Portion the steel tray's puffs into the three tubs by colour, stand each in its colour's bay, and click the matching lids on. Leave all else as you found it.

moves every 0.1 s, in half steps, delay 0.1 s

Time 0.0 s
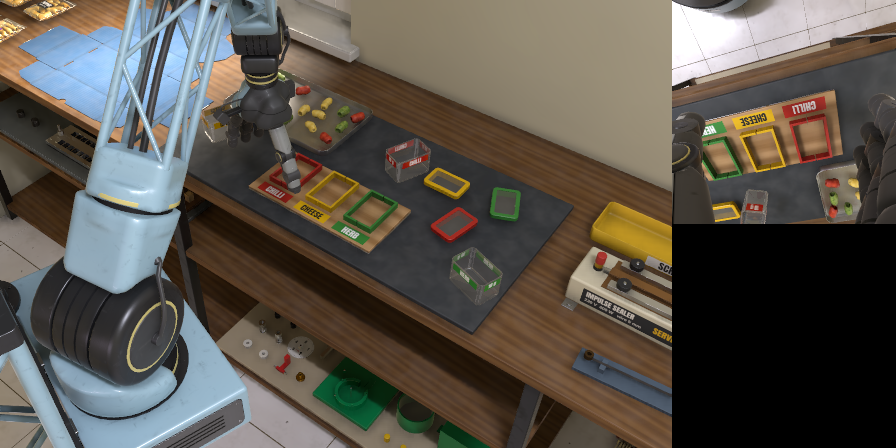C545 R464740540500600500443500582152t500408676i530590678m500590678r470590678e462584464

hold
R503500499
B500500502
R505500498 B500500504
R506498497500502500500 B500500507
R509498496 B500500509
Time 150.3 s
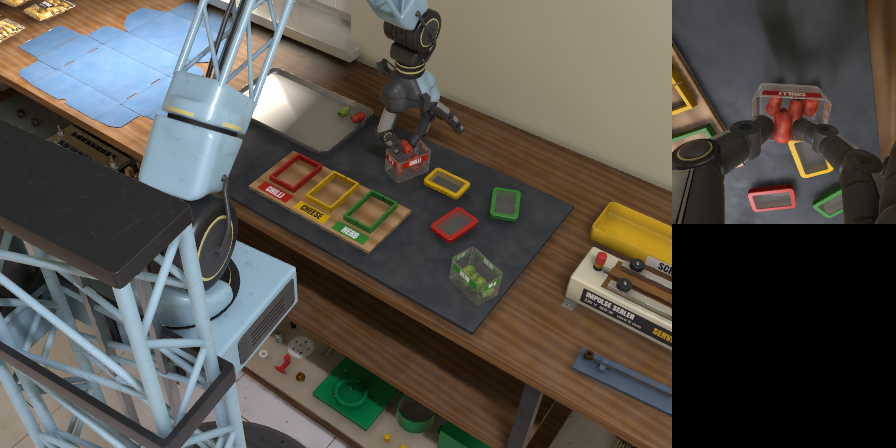C545 R534756572502600501587498550018t500478676i530616664m500519679r470617663e483600515

Rt500497500i500504496m500504500r500504497
Ri500506495r500506495
Ri500507494r500506495
Ri500505495
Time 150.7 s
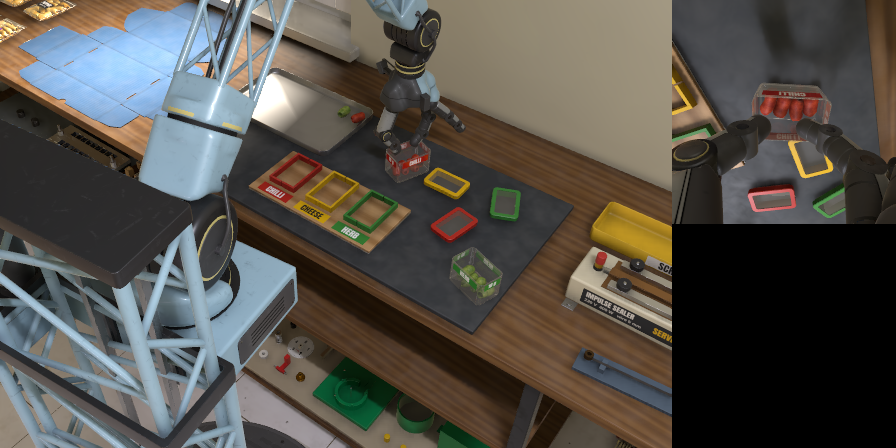C545 R534756572502600501587498550025t500475676i530620661m500523679r470621660e483600515

Rr500503498
R499494502t500499500i500503497m500502500
R498484504i500503497
R492476511500490500500i500503497m500501499
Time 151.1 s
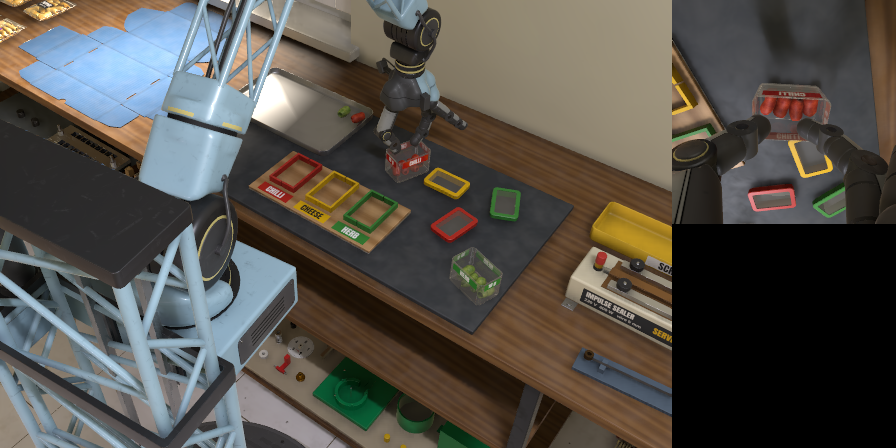C545 R534755572502600501587498550026t500474676i530620661m500524679r470624658e483599515

R485474524500474500500i500503497r500502498
R478480538500458500500i500503497r500502498
R471484550499448502500i500506494
R467490557499442502500
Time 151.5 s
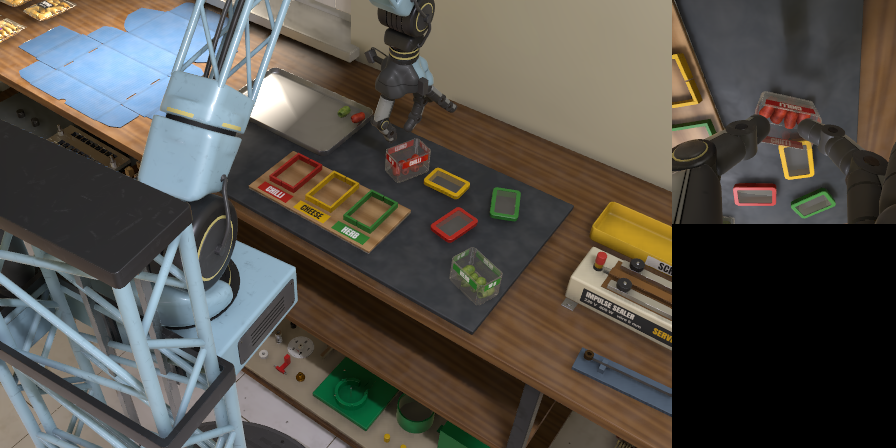C545 R530750578502600501574498568027t500474676i530618663m500524678r470623659e481598513

R465496561499440502500
R464500558500436500500r500503497
R464500558500432500500
R466500559499430502500i500506495
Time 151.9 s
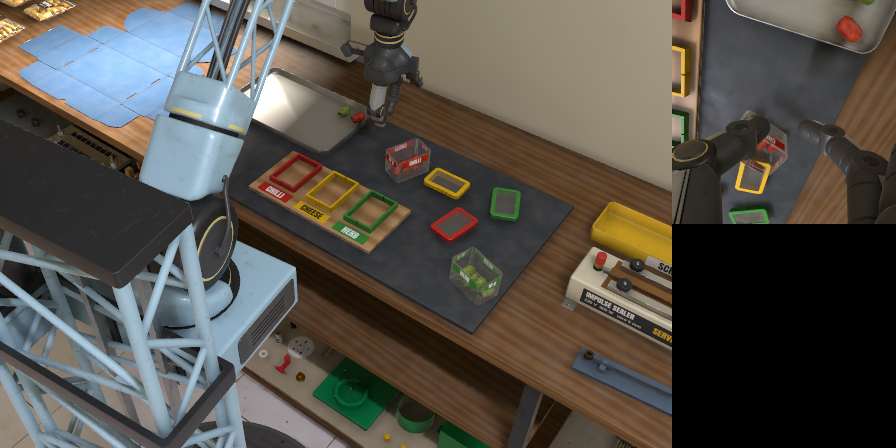C545 R523749591501600501536499593027t500474676i530619662m500524678r470623659e483600516

R466500559499428502500
R465502561500426500500i500503497
R464500560500426500500i500503497
R464500558498426499500
